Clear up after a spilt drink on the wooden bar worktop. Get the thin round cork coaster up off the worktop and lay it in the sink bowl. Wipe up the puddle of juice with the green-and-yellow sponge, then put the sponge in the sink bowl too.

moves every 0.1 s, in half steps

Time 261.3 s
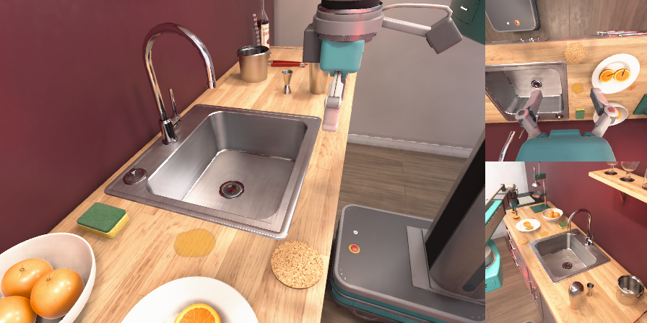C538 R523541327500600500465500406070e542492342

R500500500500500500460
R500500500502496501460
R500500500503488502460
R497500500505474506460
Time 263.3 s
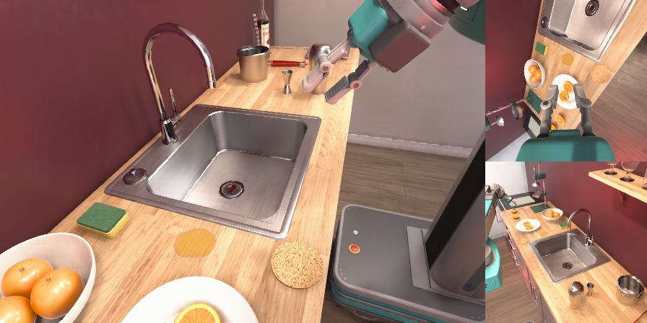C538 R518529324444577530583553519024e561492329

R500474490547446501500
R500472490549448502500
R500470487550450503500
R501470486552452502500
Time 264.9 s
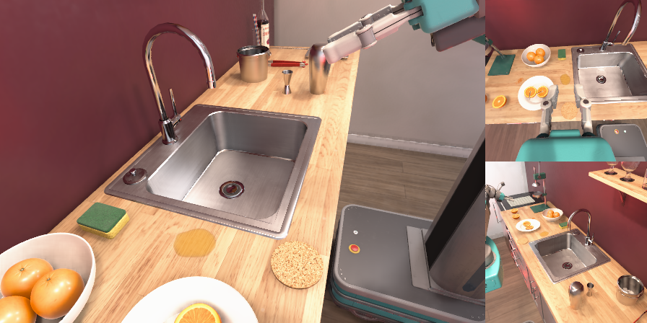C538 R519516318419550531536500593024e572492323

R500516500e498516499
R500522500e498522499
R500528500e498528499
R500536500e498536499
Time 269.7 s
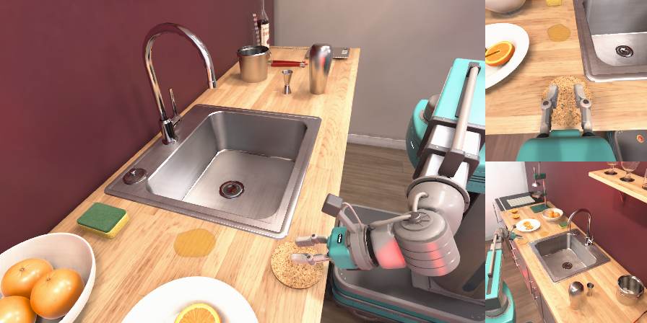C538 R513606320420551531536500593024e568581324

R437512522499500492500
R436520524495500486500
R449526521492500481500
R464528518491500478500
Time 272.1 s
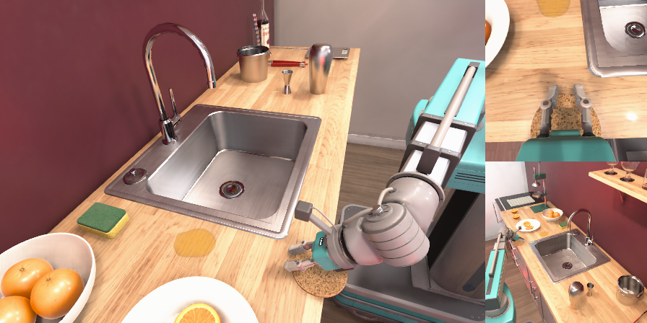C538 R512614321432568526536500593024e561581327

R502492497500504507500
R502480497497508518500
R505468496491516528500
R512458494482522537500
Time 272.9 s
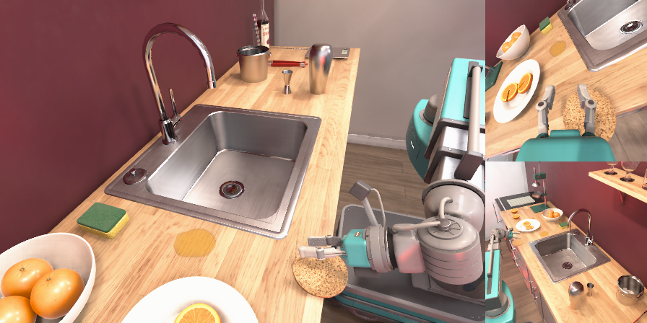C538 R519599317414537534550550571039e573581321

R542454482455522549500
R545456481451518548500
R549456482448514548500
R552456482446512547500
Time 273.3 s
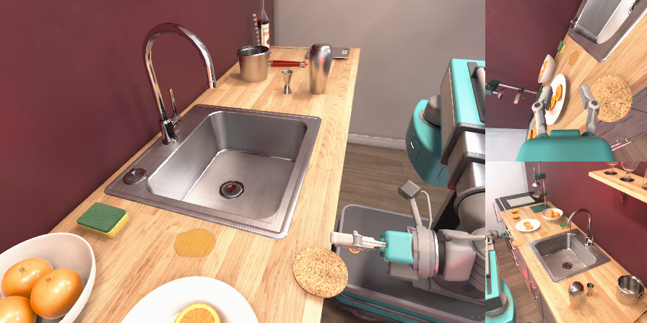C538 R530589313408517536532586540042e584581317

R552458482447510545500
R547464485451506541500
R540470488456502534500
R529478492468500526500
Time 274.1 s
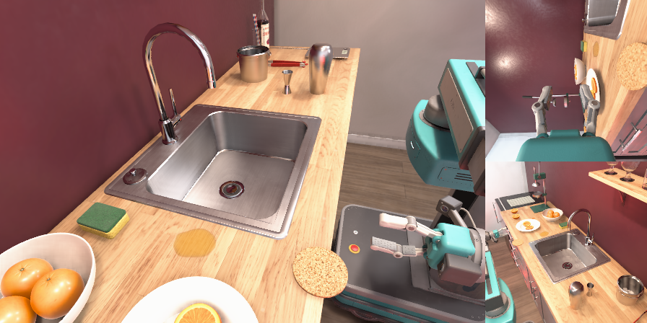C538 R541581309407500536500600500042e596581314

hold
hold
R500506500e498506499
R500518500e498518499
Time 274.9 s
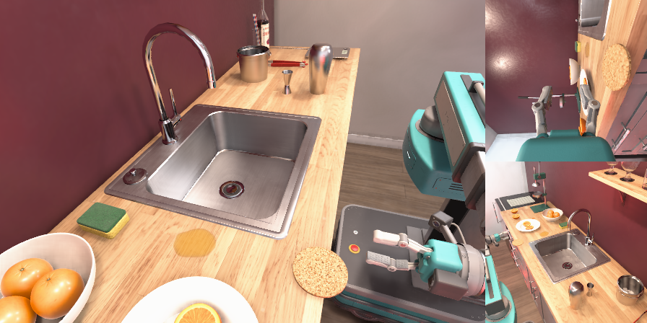C538 R541592309407501536501600500042e596590314

R500552500e498544499
R500550500e498542499
R500548500e498542499
R500548500e498544499
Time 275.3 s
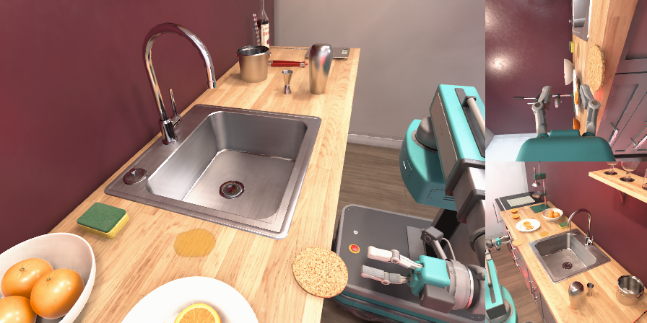C538 R541602309407502536502600500042e596600314

R500548500e498544499
R500548500e498544499
R500550500e498544499
R500548500e498544499
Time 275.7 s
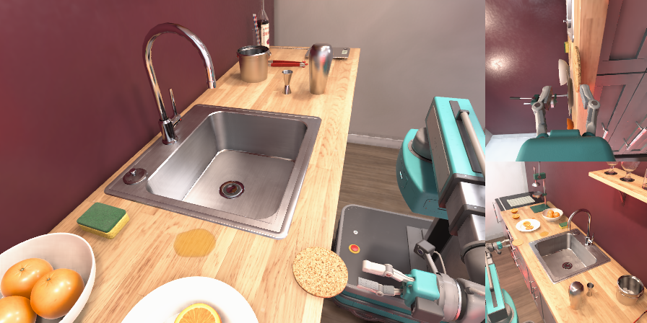C538 R541612309407502536502600500042e596610314

R500538500e498544499
R500524500e498530499
hold
hold
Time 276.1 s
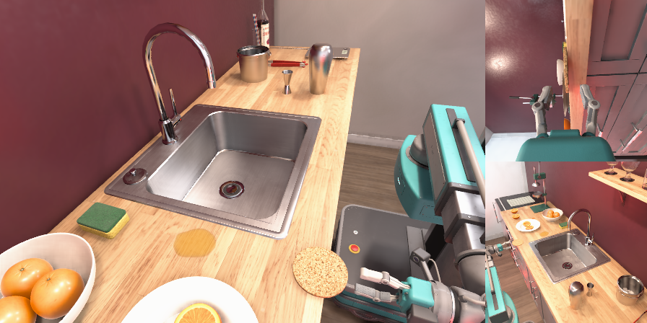C538 R541616309407500536500600500042e596617314

hold
hold
R494500501
R489500504
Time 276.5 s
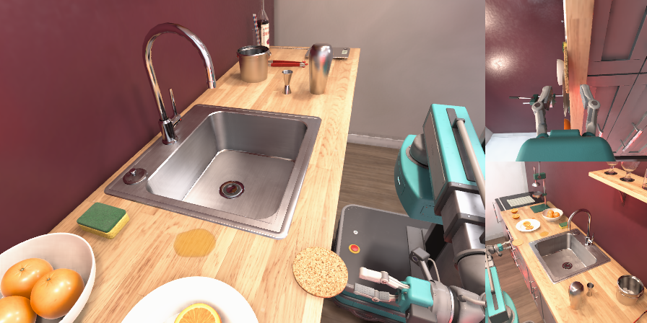C538 R540616309407500536500600500042e596616314

R481500508
R475500509500500500460
R471500511500500500460
R473500509500500500460
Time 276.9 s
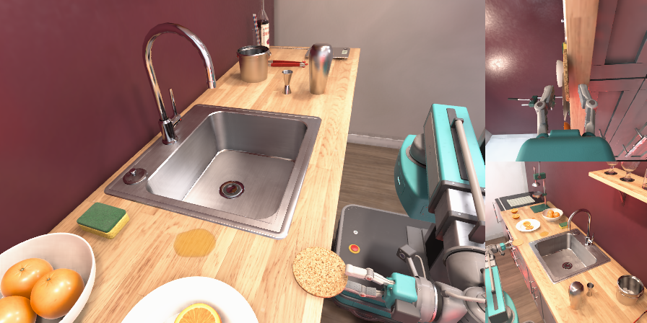C538 R535616311407500536500600500033e592616315

R475500509500500500463
R481500508
R488500506
R493500502
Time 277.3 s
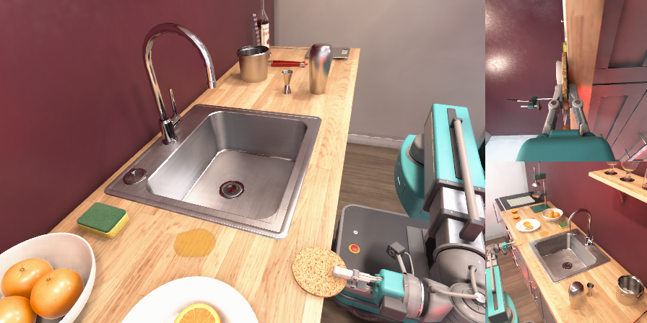C538 R531616313407500536500600500005e588616317

hold
hold
hold
R500496500
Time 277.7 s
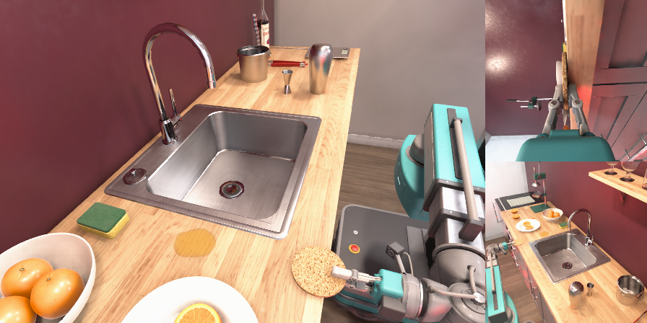C538 R531616313407500536500600500005e588616317

R500482500e500484500
R499466502e500466500
R499452502e500458500
R500444500e500456500
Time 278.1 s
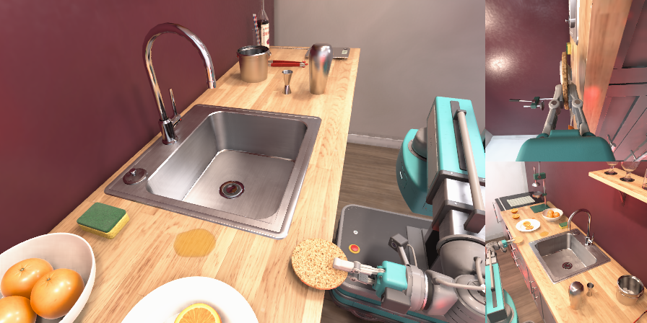C538 R531609313407499536499600501005e588610317

R500444500e500456500
R500448500e500456500
R500458500e500458500
R500472500e500466500
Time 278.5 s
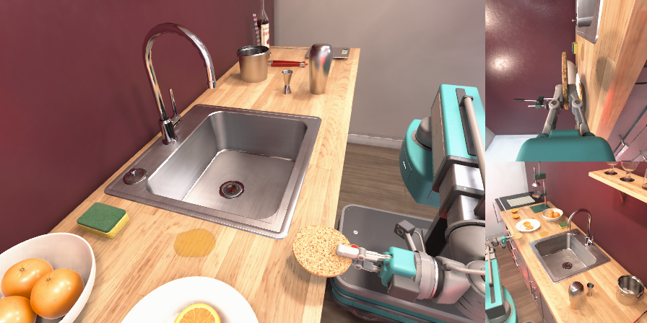C538 R531599313407500536500600500005e588600317

hold
hold
hold
hold
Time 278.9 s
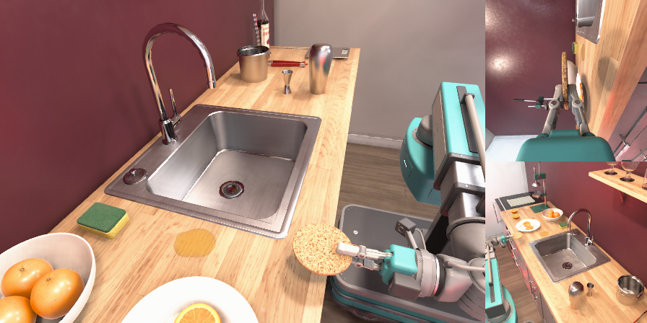C538 R531598313407500536500600500005e588598317

hold
R490498510500502500500
R477498520500506500500
R456496537500512503500
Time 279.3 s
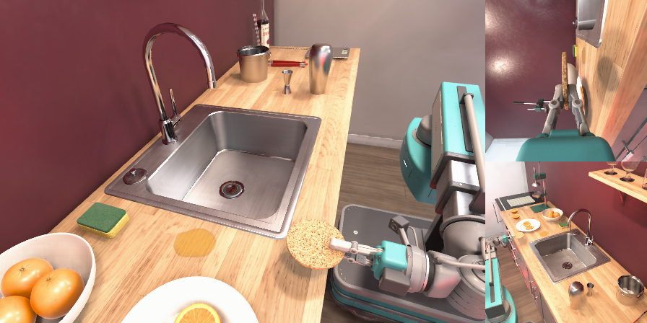C538 R528598316408500539500600500005e585598318

R439496554500516503500
R424498573502520501500
R419498586500522500500
R421502593498524499500
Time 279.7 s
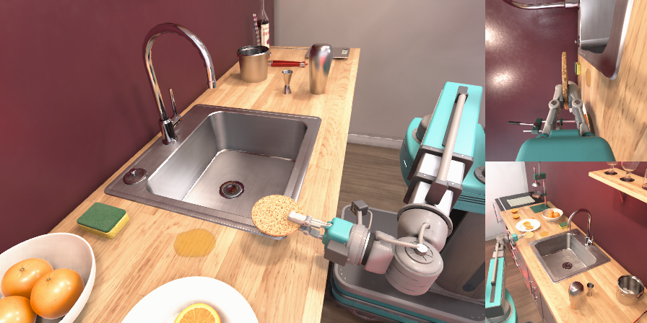C538 R511598333415499552499600501005e570598325

R424504596498524499500
R429508599498524496500
R432514604495524494500
R437518605492524494500
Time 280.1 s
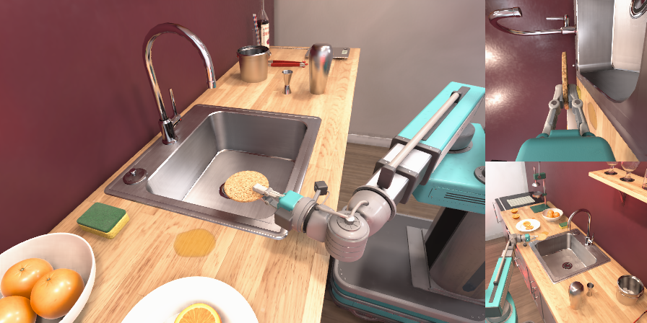C538 R496600356426503567502600498005e552598338

R443522607490524493500
R449526609489524489500
R456530610486524489500
R460536611483524487500
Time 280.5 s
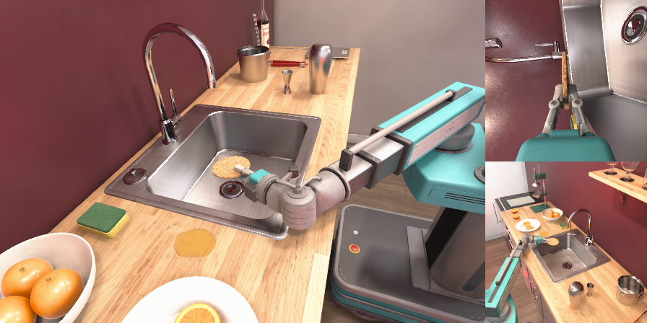C538 R486606380440515578508599487005e537598353

R466542613480526487500
R475546612477526485500
R480552611472526484500
R487558609468526483500
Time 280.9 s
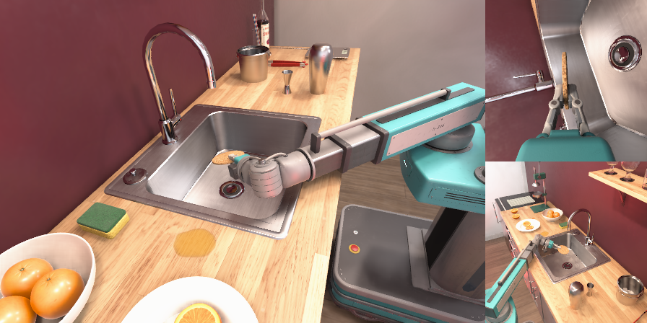C538 R481616405459537583515593466005e524598371

R493560601465524483500
R502562590462524484500
R506564580457524484500
R510562566457522484500
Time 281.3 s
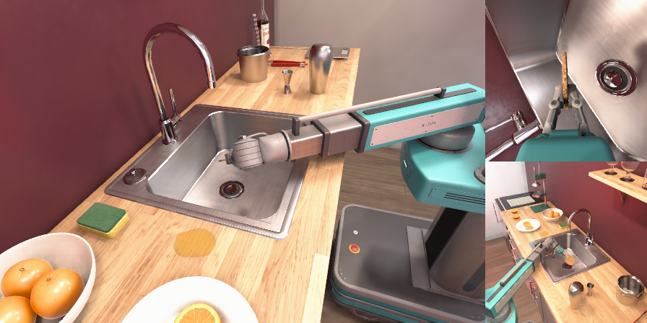C538 R481630424479564574516576438005e516598392

R513554548458520486500
R512546527463516489500
R510536510466512492500
R508526496474506495500
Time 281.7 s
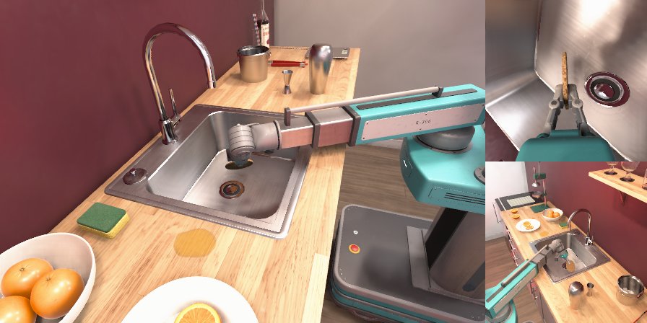C538 R484639429491583555513555418005e512598405

R506516489482502497500
R504510488490502497500
R502506491494500498500
R501502496497500500500
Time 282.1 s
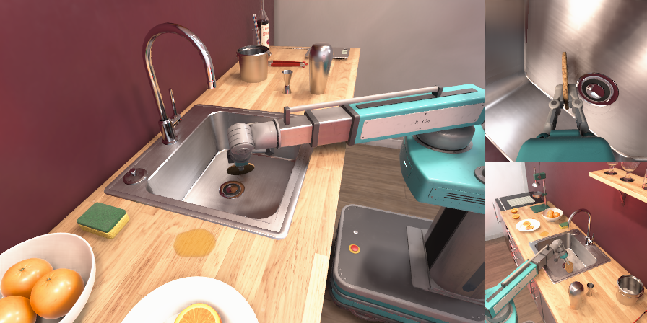C538 R485641427493587548513549414005e512598407

hold
hold
R500500500500500500540
R500500500500500500540
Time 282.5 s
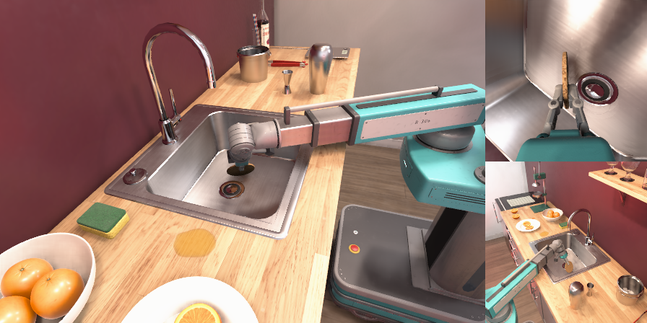C538 R485641427493587548513549413008e512598407

R500500500500500500540
R500502497498500499540
R501502496497500500537
R501502496497500500500
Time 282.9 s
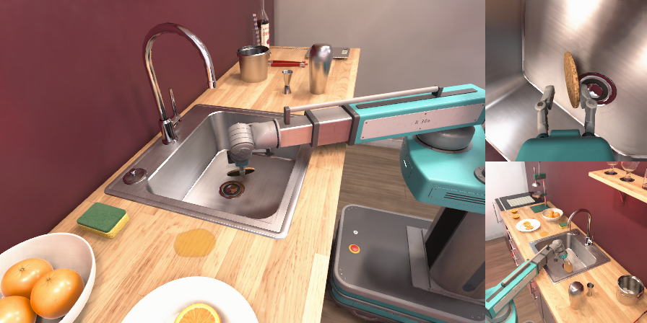C538 R485641426493588547513547413040e512598407

R502504494496500499500
R501506488494500498500
R502508484490500497500
R504510478486500499500
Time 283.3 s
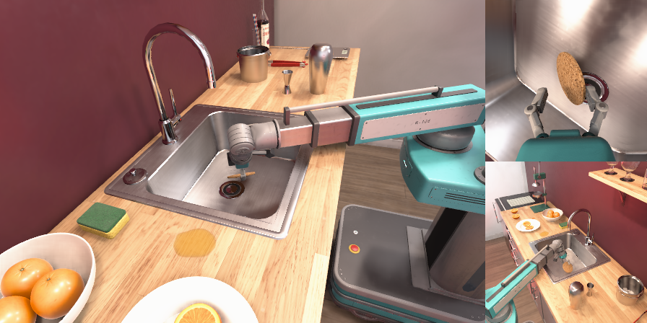C538 R485643423494591541513542410056e512599407

R504510475484500498500
R505510474482500497500
R504508475484500498500
R503506480487500497500
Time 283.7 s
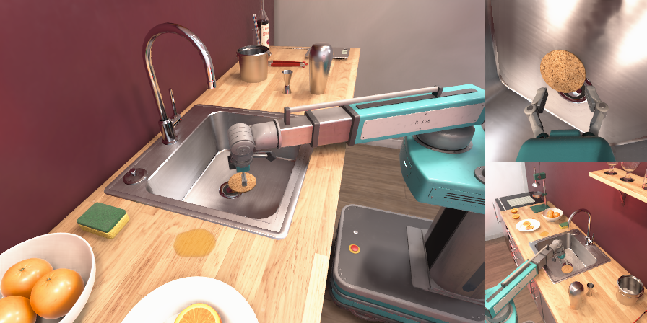C538 R486645418495595530514530406056e512598407

R502504484490500497500
R502504491493500500500
hold
hold
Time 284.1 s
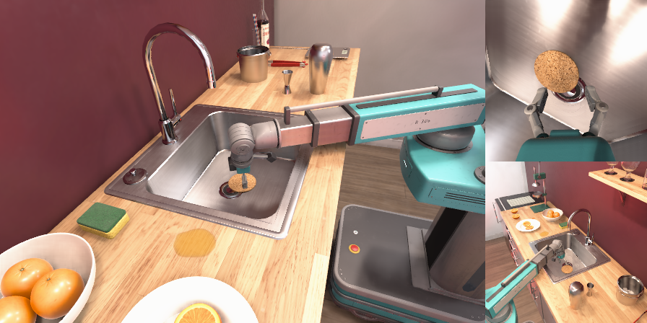C538 R486645416496597526514526404056e512598407

R500500500
hold
R500498500
R500490500e500490500
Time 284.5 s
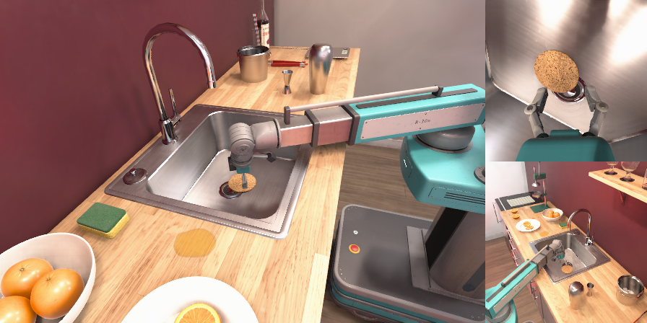C538 R486645416496597526514526405056e512598407

R500474500e500474500
R500458500e498462499
R500448500e500456497
R500450500e498456499
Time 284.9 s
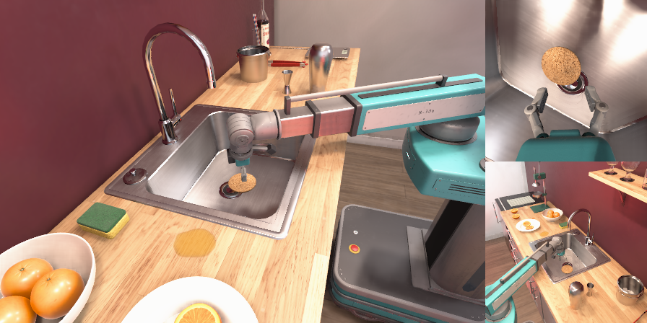C538 R486637416496596526514527405056e512591407

R500460500e499460502
R500478500e499478502
R500494500
hold
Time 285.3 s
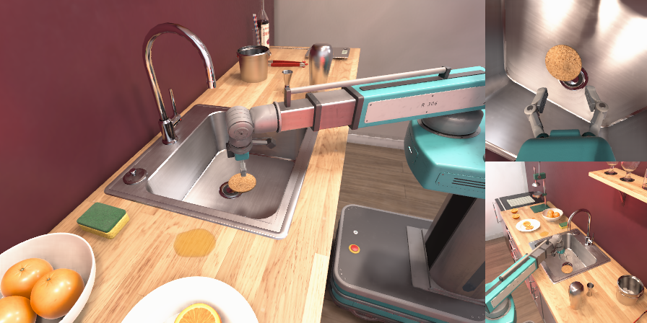C538 R486632416496597526514526405056e512585407

hold
hold
R493498502504494501514
R483494502509486502500
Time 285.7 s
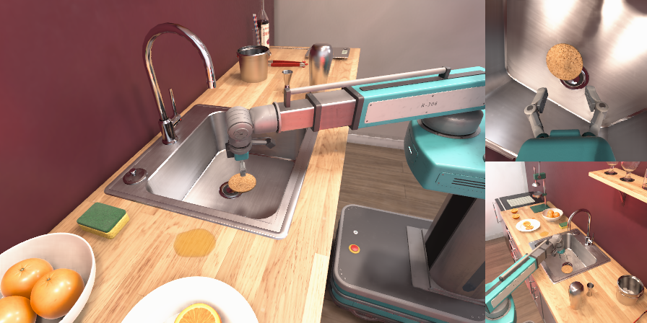C538 R485632416495596528517528406057e512585407

R469490501516474502500
R455486503524462505500
R444480500531452506500
R437474497536448502500
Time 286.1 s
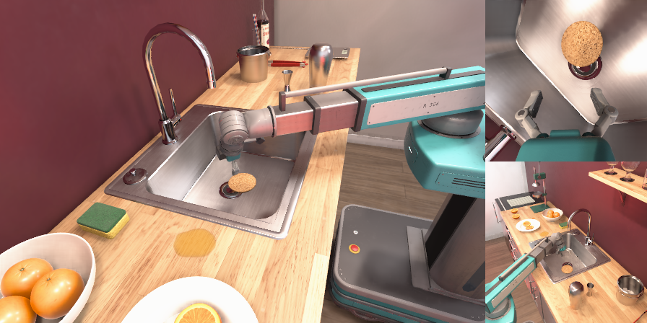C538 R475629417481589542543546422070e508585401

R433470489540446500500
R432466483541444499500
R435464476542444497500
R434464467542446494500
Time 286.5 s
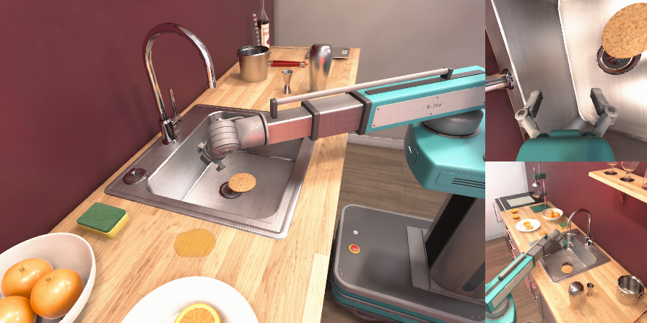C538 R460621412462574556569563464070e502585392

R434462457543446493500
R436462448545446491500
R438462437546446490500
R440464427546446490500
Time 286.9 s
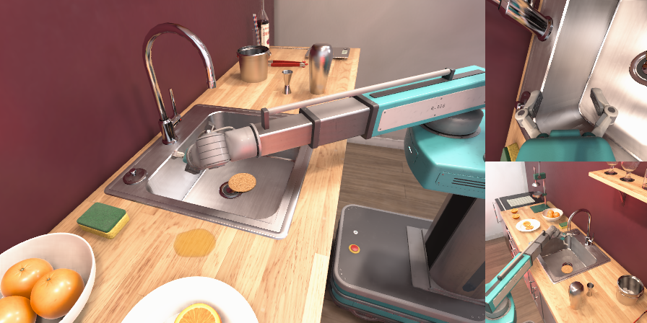C538 R445613400444558559578560516070e496585380

R442466415547446488500
R445468405548448487500
R448472397548450487500
R454476389545450487500
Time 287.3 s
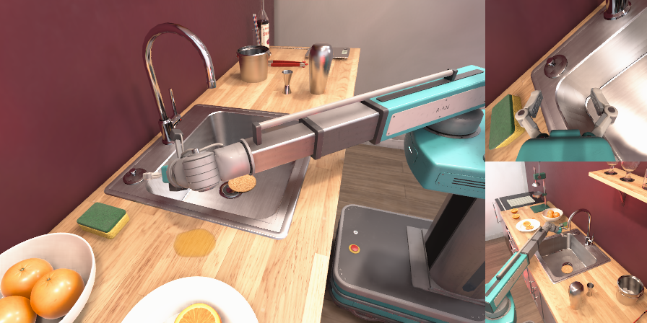C538 R433607379427545552568536564070e491585365

R462482382543452487500
R467486379540456488500
R471492387534460488500
R473498401527466488500
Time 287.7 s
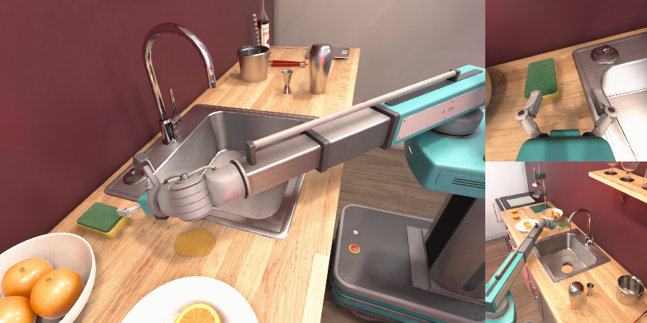C538 R425605354417540539546508589070e488585347

R475500431519476492500
R476502456512484494500
R481502483505492496500
R487502497
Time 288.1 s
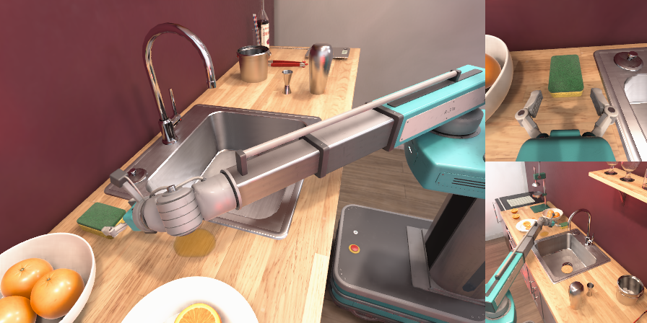C538 R420605345415540534536499593070e484585340

R492502504
R498500503
hold
hold
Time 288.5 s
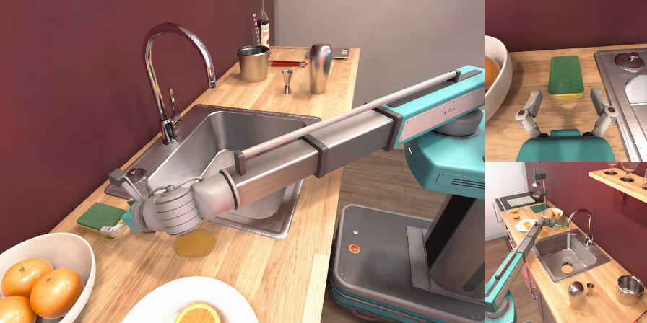C538 R420605346415540533536500593070e483586341

R496498502
R488500503
R477500507
R469500511498498499500
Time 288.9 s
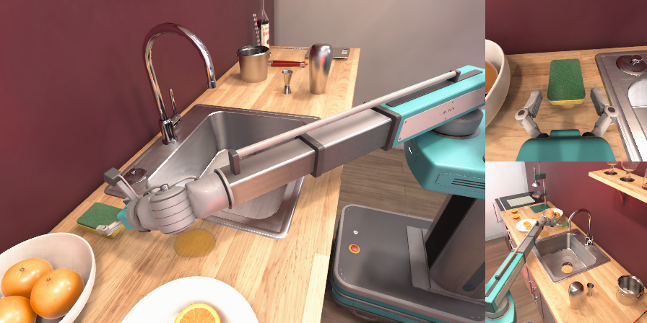C538 R416605347415540533536500593070e480586341

R465506513496498495500
R465514513497500490500
R470522512495502486500
R478528509495500484500
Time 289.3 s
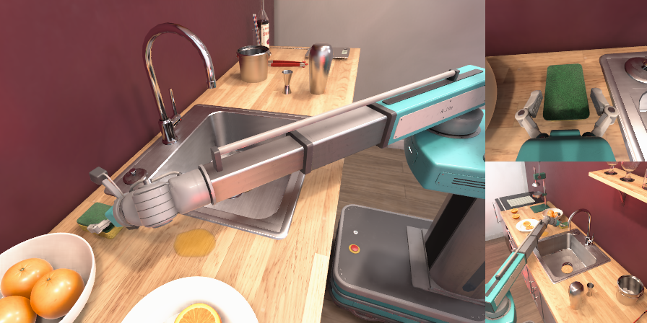C538 R409609350418548532536500593070e472585344

R490526503495500484500
R497522500494500485481
R500514500496500489500
R499508502498500493500
